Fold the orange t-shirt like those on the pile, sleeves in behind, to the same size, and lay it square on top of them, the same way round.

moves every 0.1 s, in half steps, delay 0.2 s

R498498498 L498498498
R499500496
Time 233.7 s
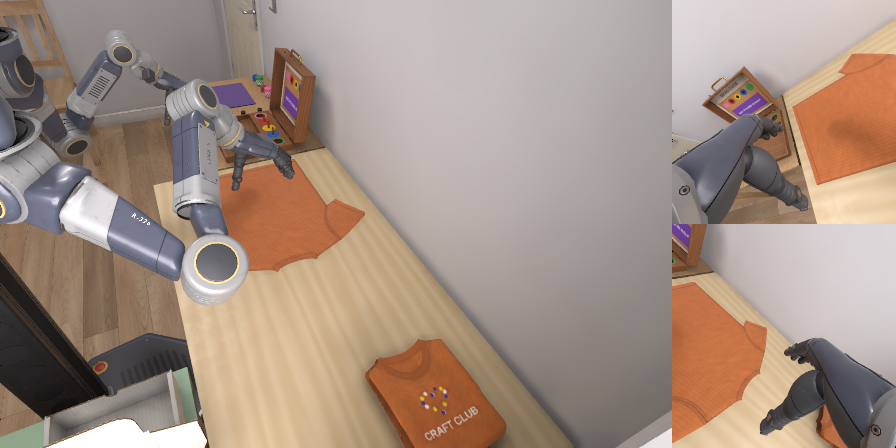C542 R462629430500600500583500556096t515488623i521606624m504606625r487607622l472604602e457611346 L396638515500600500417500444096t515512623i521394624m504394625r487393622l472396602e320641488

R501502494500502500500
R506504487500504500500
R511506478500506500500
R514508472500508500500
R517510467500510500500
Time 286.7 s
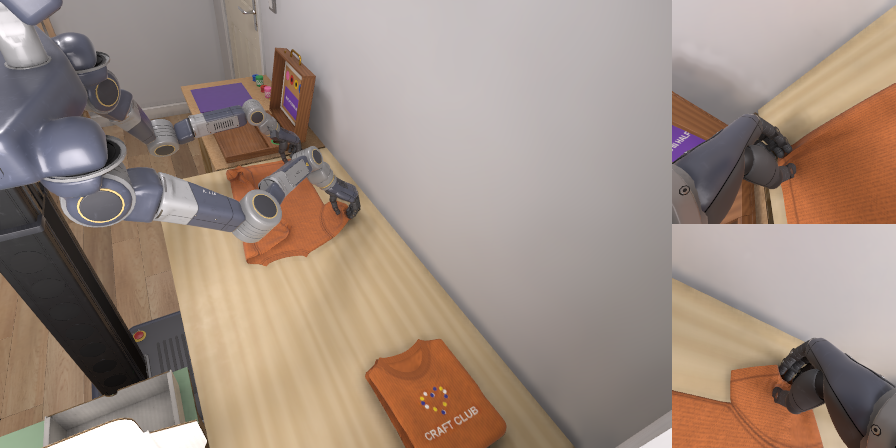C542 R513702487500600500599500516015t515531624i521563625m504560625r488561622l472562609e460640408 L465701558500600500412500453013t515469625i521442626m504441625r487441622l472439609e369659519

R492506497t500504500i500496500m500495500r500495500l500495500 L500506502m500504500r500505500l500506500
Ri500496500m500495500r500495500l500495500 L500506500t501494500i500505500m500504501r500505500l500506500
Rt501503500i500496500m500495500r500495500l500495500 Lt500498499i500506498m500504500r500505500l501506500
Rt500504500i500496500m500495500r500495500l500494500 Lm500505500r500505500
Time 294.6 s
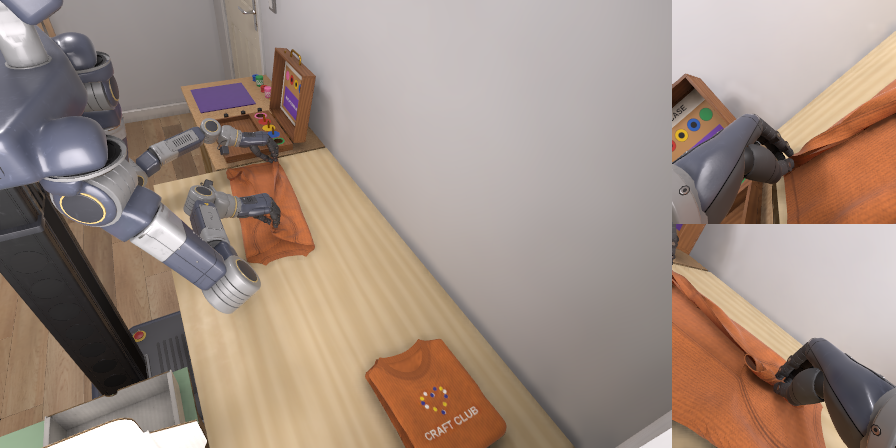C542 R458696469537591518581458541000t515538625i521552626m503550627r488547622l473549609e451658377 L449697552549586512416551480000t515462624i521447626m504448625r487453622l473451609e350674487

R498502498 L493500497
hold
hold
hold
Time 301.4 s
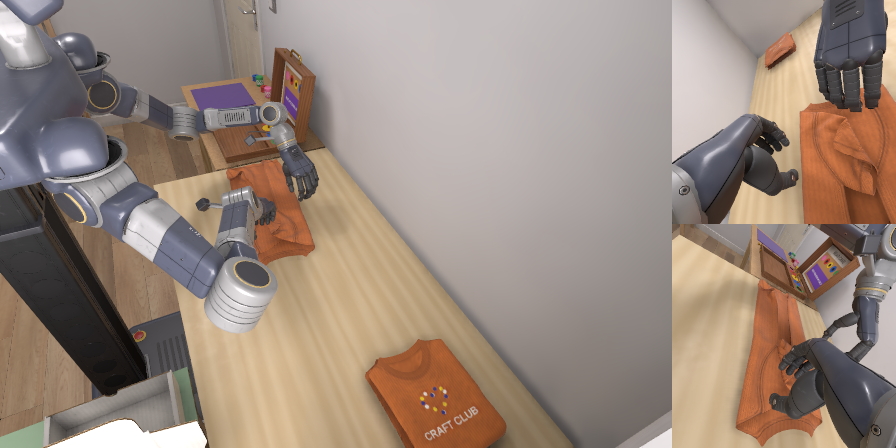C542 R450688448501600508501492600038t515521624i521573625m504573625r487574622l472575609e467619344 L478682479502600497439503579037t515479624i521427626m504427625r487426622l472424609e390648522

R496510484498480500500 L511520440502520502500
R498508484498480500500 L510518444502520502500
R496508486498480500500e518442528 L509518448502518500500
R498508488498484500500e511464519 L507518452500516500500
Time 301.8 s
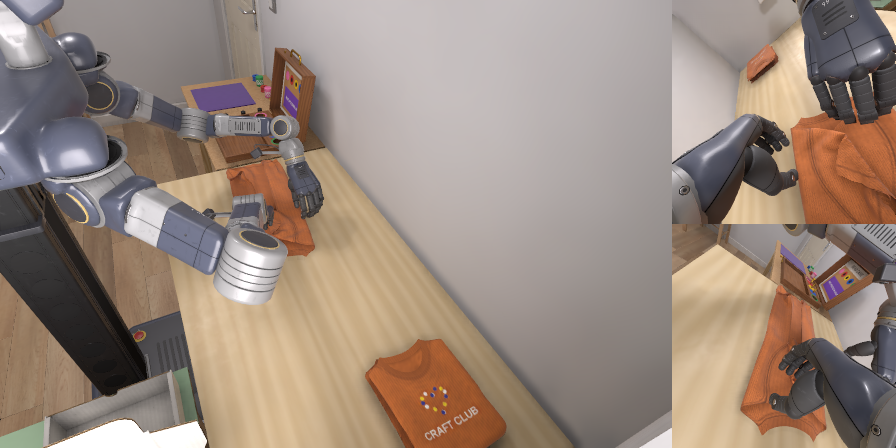C542 R450690444500600506484494599038t515521624i521573625m504573625r487574622l472575609e472605348 L481687466500600499453501588037t515479624i521427626m504427625r487426622l472424609e399646516

R499506490500486500500e502490502 L504516459500514500500
R497506490500486500500 L505514463500512500500
R495504493498488500500 L504512469502510500500
R495502493498492500500 L500508476502508500500
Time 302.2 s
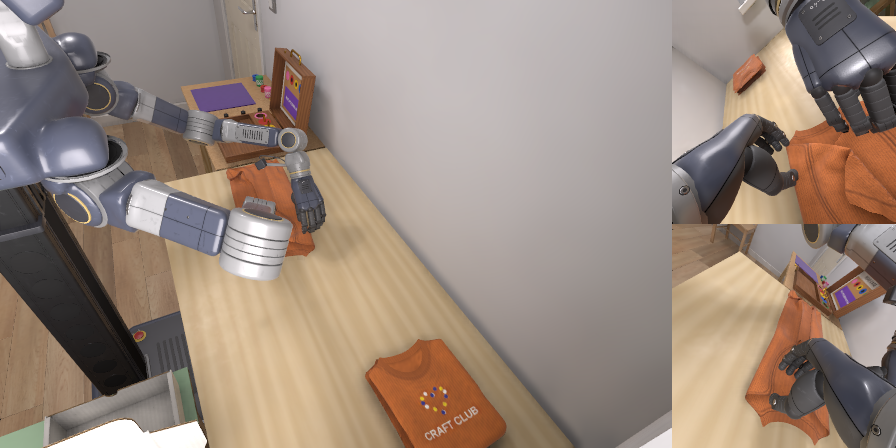C542 R450692442499600506473494596038t515521624i521573625m504573625r487574622l472575609e473602350 L483691456500600499463501593037t515479624i521427626m504427625r487426622l472424609e405645511

R495502495500494500500 L500504486500506500500
L499502492
R498500500500498500500
L498500498
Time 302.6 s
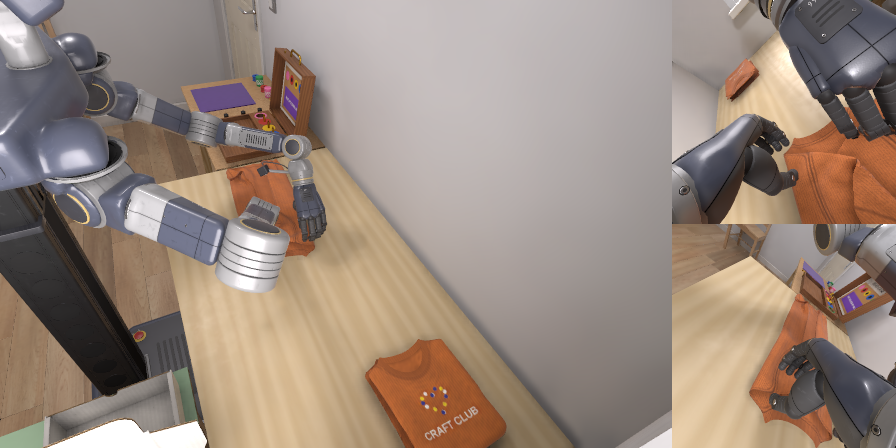C542 R450692441499600505469495595038t515521624i521573625m504573625r487574622l472575609e472604348 L484692453500600500468500595037t515479624i521427626m504427625r487426622l472424609e408645508

hold
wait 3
R496498503 L496498503
R494498503
L496500503
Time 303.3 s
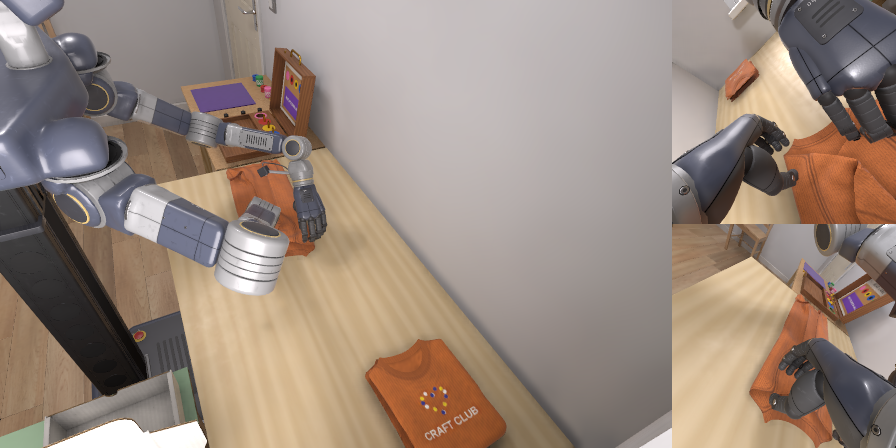C542 R450692441498600505468495595038t515521624i521573625m504573625r487574622l472575609e472605348 L484692452500600500467500595037t515479624i521427626m504427625r487426622l472424609e407645508

hold
R498500500
hold
R498502500 L498500500
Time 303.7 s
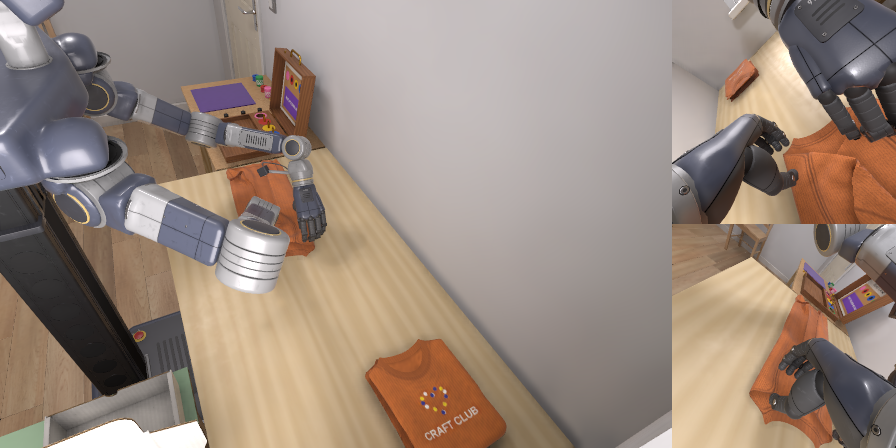C542 R450692441498600505468495595038t515521624i521573625m504573625r487574622l472575609e472605348 L483693453500600500467500595037t515479624i521427626m504427625r487426622l472424609e407645508

R498504500 L498504500
R496510501 L498510500
R496516501 L498516500
R498522500 L498520500
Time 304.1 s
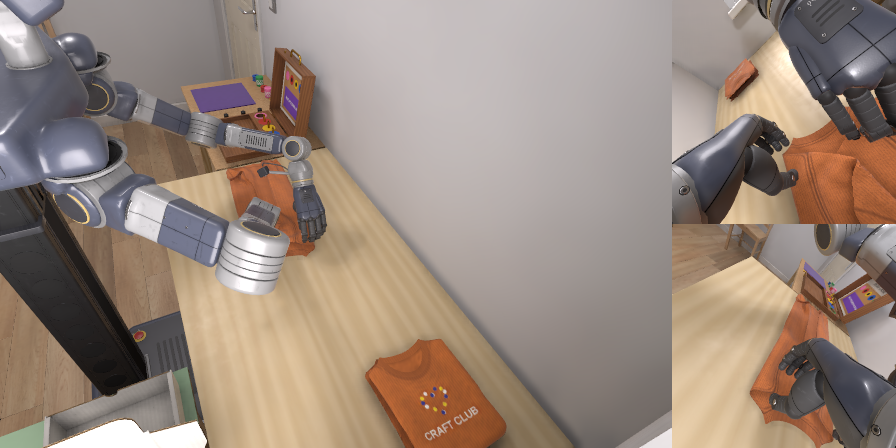C542 R450694441498600505468495595038t515521624i521573625m504573625r487574622l472575609e472606348 L483694453499600500467500595037t515479624i521427626m504427625r487426622l472424609e407646508

R498524500e501518508 L498522498
R498524500e501516508 L496524499
R498522500e501514506 L496522501
R498518500 L498518500
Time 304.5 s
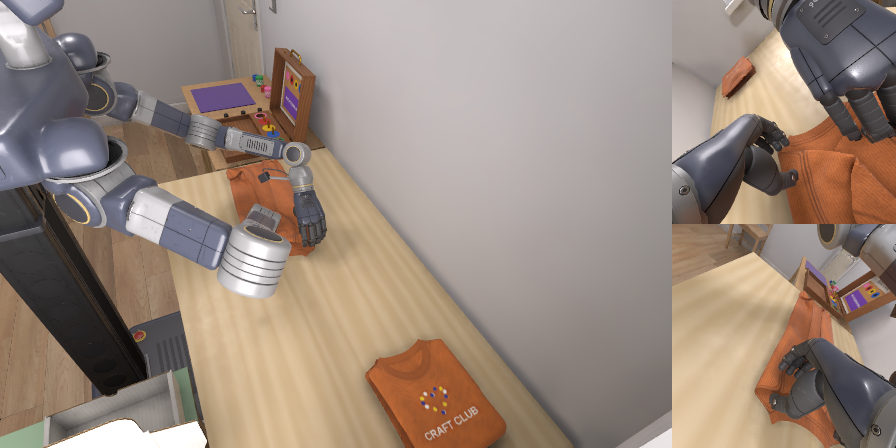C542 R450699441498600505468495595038t515521624i521573625m504573625r487574622l472575609e472609349 L483699452499600500467500595037t515479624i521427626m504427625r487426622l472424609e407647506

R498512500 L498512500
R498506500 L498506500
hold
hold
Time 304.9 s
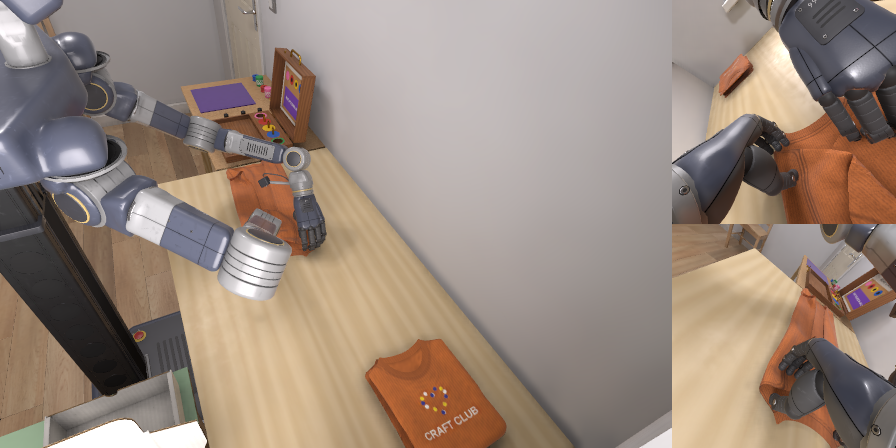C542 R450701441499600505468495595038t515520624i521573625m504573625r487574622l472575609e472611350 L483701452500600500467500595037t515480624i521427625m504427625r487426622l472424609e406647505

Rt500505500i500497500m500496500r500496500l500496500 L498506502t500496500i500504500m500504500r500504500l500505500
Rt500506500i500496500r500495500 Li500505500r500505500l500506500
Ri500496500m500495500r500495500l500496500 Lt500496500i500505500m500504500r500505500l500506500
R498506500498500500500t500505500i500496500m500495500r500495500l500495500 Lt500496500i500506500m500505500r500505500l500505500
Rt500505500i500496500m500495500r500495500l500495500 L496506501t500496500i500506500r500505500l500505500
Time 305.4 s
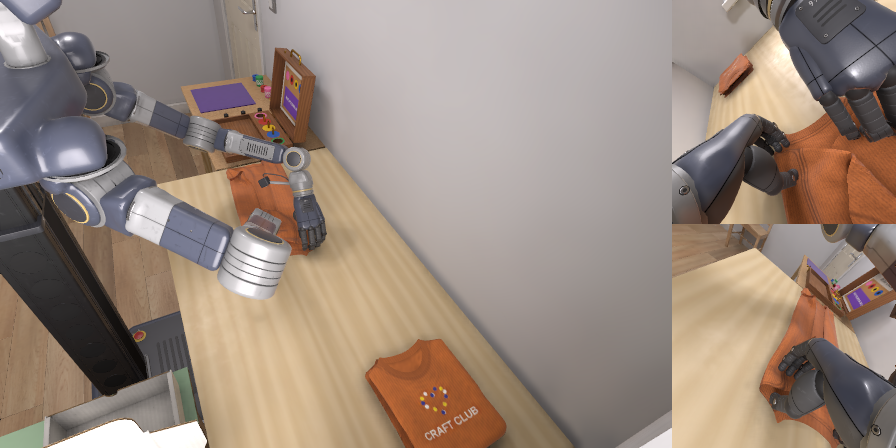C542 R450701441499600505468495595032t515523624i521570625m504570625r487570622l472572609e472611350 L483701453500600500467500595033t515478624i521431626m504430625r487430622l472429609e407647505

R498506500i500496500m500495500r500495500l500495500 Lt500496500i500506500m500505500r500505500l500505500
Rt500505500i500495500m500495500r500495500l501494500 L496506501t500495500i500506500m500505500r500505500l500505500
Rt500505500i500495500m500495500r500495500l501494500 Lt500495500i500506500m500505500r500505500l500505500
Rt500505500i500495500m500495500r500495500l500494500 Lt500494500i500507500m500505500r500505500l500505500
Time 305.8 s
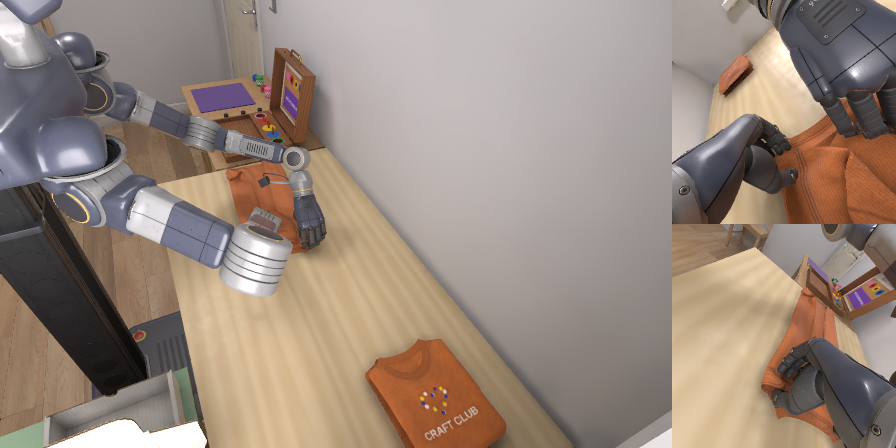C542 R450701442499600504468495595023t515527625i521566625m504566625r487564622l472566609e472610351 L483701453500600500467500594025t515477624i521437626m504436625r487436622l472435609e406647506

R498506498498500500500t500505500i500495500m500495500r500495500l500494500 Lt500494500i500507499m500505500r500506500l500505500
Rt501506500i500495500m500495500r500495500l500494500 L496508503t500493500i500508499m500505500r500506500l500505500
Rt501506500i500494500m500495500r500495500l500494500 Lt500497499i500508499m500505500r500506500l501505500
Rt501506500i500494500m500495500r500495500l500494500 Li500507499m500505500r500506500l501505500
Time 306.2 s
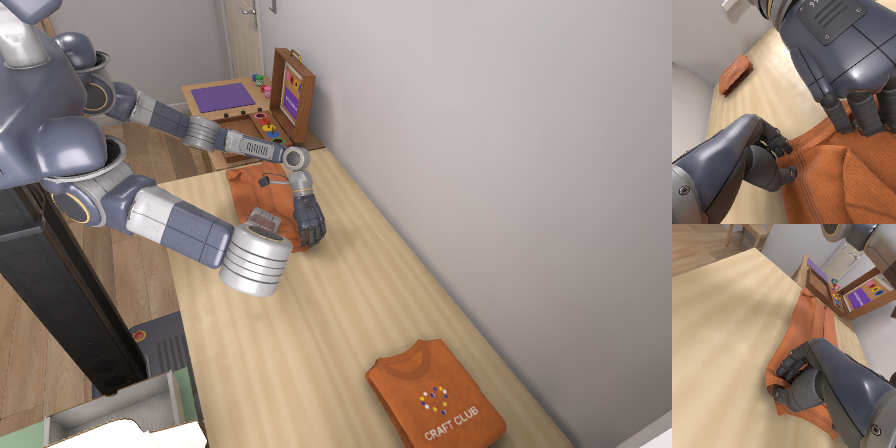C542 R449701442499600504468495595013t514533625i521561626m504561625r487558622l472558610e473610351 L483701453500600500467500594017t515474625i521443626m504442625r487443622l472442609e406647506

Rt500507500i500493500m500494500r500494500l500494500 Li500507498m500505500r500506500l500505500
Rt500507499i500492499m500494499r500494500 Lm500506500r500506500l500505500
R499508496t500509499i500497499m500494499r500495500 Lt500498500m500506500l500504500
Rt501507498i500494498m500498499 Lt500495499i499499500m500501499
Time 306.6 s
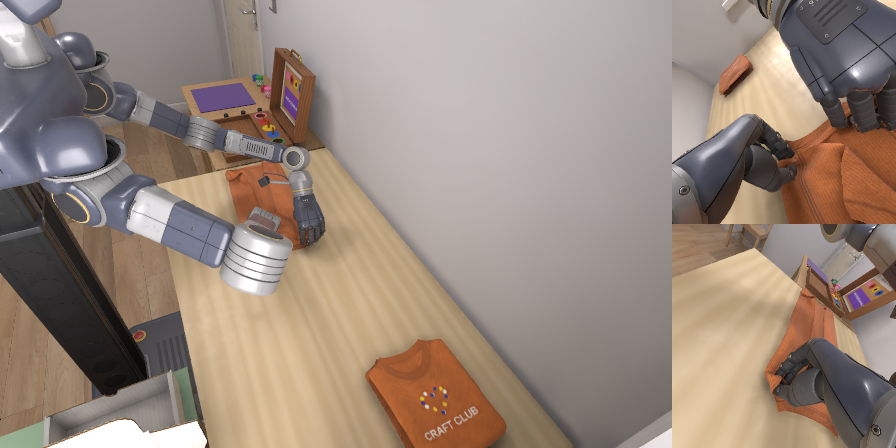C542 R449701442499600505468495595005t514537626i521557627m504556626r487551622l472551610e472610351 L483701453500600500467500595009t515473624i522451625m504448626r487450622l472448609e406648506

Rt502513496i499491497m501497498 Lt501489498i499502499m500501498
Rt502518494i499488497m501495498 Lt501483496i499505498m501502498
Rt503519493i499488496 Lt501483496i499507498
Rm500495498
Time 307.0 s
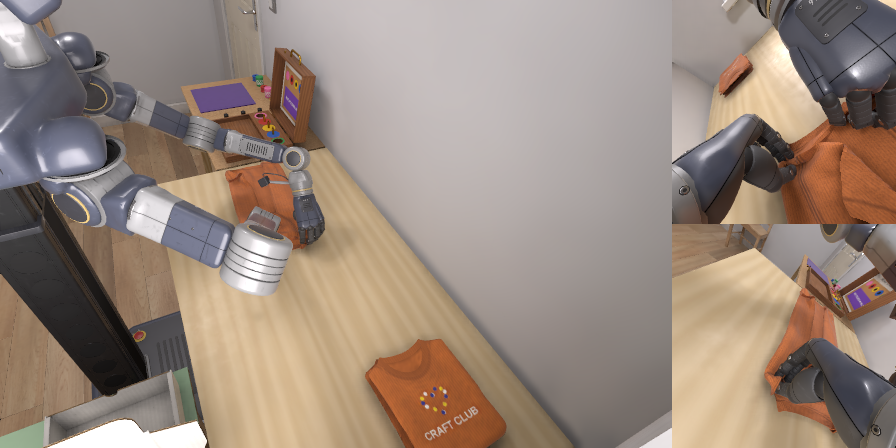C542 R450701442499600505468495595002t514538625i521555627m504555625r487548622l472549610e473610352 L483701453500600500467500595005t515471624i521451625m504450625r487453622l472451609e406648506

Rt503519493i499488496 Li499508497m500504498
Lt501485496m500505498
Rm500495498
Li500508497
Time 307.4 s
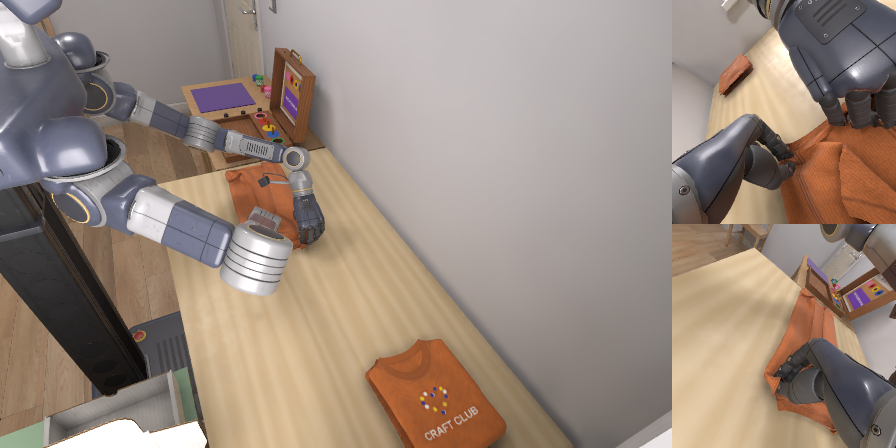C542 R450701442499600505468495595000t514539625i522554627m504554625r487548622l472549610e473610351 L483701453500600500467500595002t515468624i520452625m504450625r487453622l472451609e406648506

Lm500505498
hold
R499504494496500499500 L498502498t501484496i498508497m500506498
R499498492 L497496496
R499490492 L499488494i498509496
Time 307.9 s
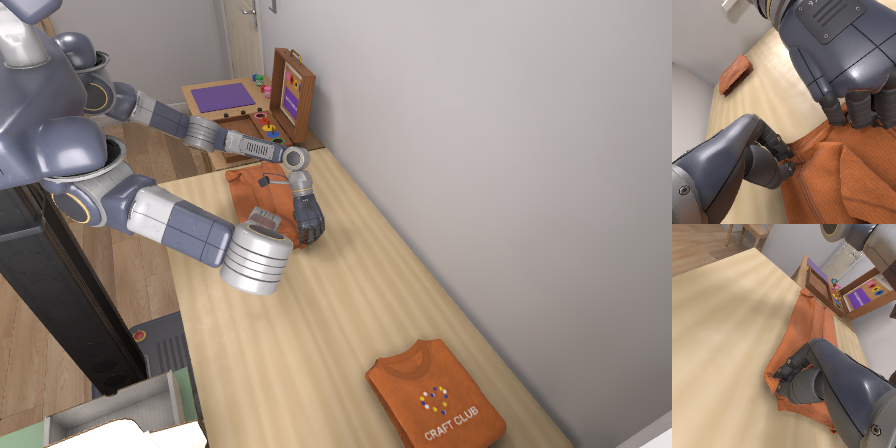C542 R450701442499600504468496595000t514538625i522553626m504554625r487548622l472549610e473609352 L483701453500600500467500595001t515468624i522452625m504451626r487453622l472451609e406648506

R499480492498500500500 L501480494t502484495m501506497e509488505
R499474492496500499500i498490496 L501474492t502484495
R499474492t502520493 L499472492
R499478494498500498500m501494498 L499478494
